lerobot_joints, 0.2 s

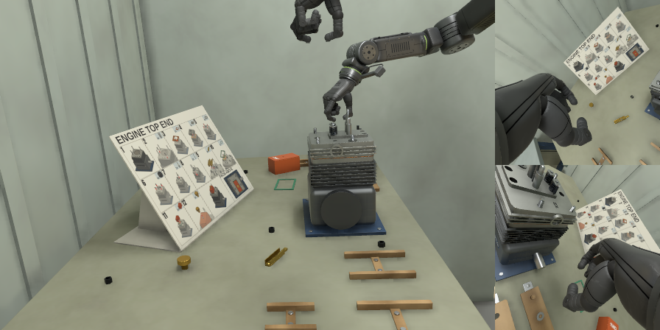R joints 48 48 -63 97 70 -50 -12, 524 -154 945, 0 0 -100, 60 80 0, 15, tips 14 20 91, 14 59 91, 5 37 62, -8 34 55, -18 33 50. L joints 88 77 -77 132 67 -77 57, 453 270 1168, 0 0 -100, -100 0 0, 14, tips 14 -21 91, 14 -58 91, 5 -37 63, -8 -33 56, -18 -33 50. Torso joints 835. Base. Camera 226 1039 1184, 43 -86 -27, -90 -42 -8
{"right_j1.pos": 47.6, "right_j2.pos": 47.8, "right_j3.pos": -63.3, "right_j4.pos": 97.0, "right_j5.pos": 69.9, "right_j6.pos": -50.1, "right_j7.pos": -12.3, "right_grip.pos": 19, "right_thumb_x.pos": 13.9, "right_thumb_y.pos": 19.8, "right_thumb_z.pos": 90.6, "right_index_x.pos": 14.4, "right_index_y.pos": 59.0, "right_index_z.pos": 91.3, "right_middle_x.pos": 5.3, "right_middle_y.pos": 36.6, "right_middle_z.pos": 62.4, "right_ring_x.pos": -8.1, "right_ring_y.pos": 34.1, "right_ring_z.pos": 55.4, "right_little_x.pos": -17.9, "right_little_y.pos": 32.5, "right_little_z.pos": 49.8, "left_j1.pos": 87.7, "left_j2.pos": 77.2, "left_j3.pos": -76.5, "left_j4.pos": 132.2, "left_j5.pos": 66.6, "left_j6.pos": -77.1, "left_j7.pos": 56.6, "left_grip.pos": 17, "left_thumb_x.pos": 13.8, "left_thumb_y.pos": -21.0, "left_thumb_z.pos": 90.7, "left_index_x.pos": 14.2, "left_index_y.pos": -57.8, "left_index_z.pos": 91.5, "left_middle_x.pos": 5.5, "left_middle_y.pos": -36.7, "left_middle_z.pos": 62.5, "left_ring_x.pos": -8.4, "left_ring_y.pos": -33.5, "left_ring_z.pos": 55.6, "left_little_x.pos": -18.1, "left_little_y.pos": -32.7, "left_little_z.pos": 49.8, "t1.pos": 835.3, "forward.pos": 0.0, "left.pos": 0.0, "turn_left.pos": 0.0}

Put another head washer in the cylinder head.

{"right_j1.pos": 41.9, "right_j2.pos": 44.4, "right_j3.pos": -64.5, "right_j4.pos": 84.1, "right_j5.pos": 72.0, "right_j6.pos": -41.1, "right_j7.pos": -23.0, "right_grip.pos": 19, "right_thumb_x.pos": 13.9, "right_thumb_y.pos": 19.8, "right_thumb_z.pos": 89.9, "right_index_x.pos": 14.4, "right_index_y.pos": 59.1, "right_index_z.pos": 91.2, "right_middle_x.pos": 5.3, "right_middle_y.pos": 37.0, "right_middle_z.pos": 62.4, "right_ring_x.pos": -8.1, "right_ring_y.pos": 34.0, "right_ring_z.pos": 54.9, "right_little_x.pos": -17.7, "right_little_y.pos": 32.5, "right_little_z.pos": 49.8, "left_j1.pos": 87.6, "left_j2.pos": 77.2, "left_j3.pos": -76.5, "left_j4.pos": 132.1, "left_j5.pos": 66.6, "left_j6.pos": -77.1, "left_j7.pos": 56.6, "left_grip.pos": 18, "left_thumb_x.pos": 13.8, "left_thumb_y.pos": -21.1, "left_thumb_z.pos": 90.7, "left_index_x.pos": 14.2, "left_index_y.pos": -57.8, "left_index_z.pos": 91.5, "left_middle_x.pos": 5.5, "left_middle_y.pos": -36.4, "left_middle_z.pos": 61.9, "left_ring_x.pos": -8.4, "left_ring_y.pos": -33.5, "left_ring_z.pos": 55.7, "left_little_x.pos": -17.7, "left_little_y.pos": -32.8, "left_little_z.pos": 49.0, "t1.pos": 835.3, "forward.pos": 0.0, "left.pos": 0.0, "turn_left.pos": 0.0}
